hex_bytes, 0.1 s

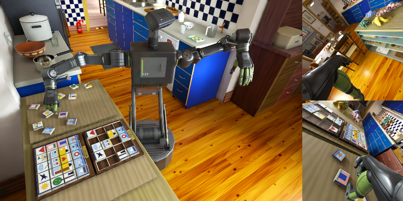R -529 756 819, 1 100 0, 21 -1 -98, 32, tips 16 14 109, 15 80 110, 7 43 74, -10 40 66, -21 39 60. L 487 502 852, 0 100 0, -10 0 100, 96, tips 15 12 123, 21 -106 124, 4 -106 125, -13 -107 122, -28 -104 102. Base. Camera 813, 3 62 78, 100 -4 0

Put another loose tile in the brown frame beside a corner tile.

6FA7577FB7FF807846A9F800800800800800800800800800800800800800800800800800800800800800000800800800800800800800800800800800800800800800800800800
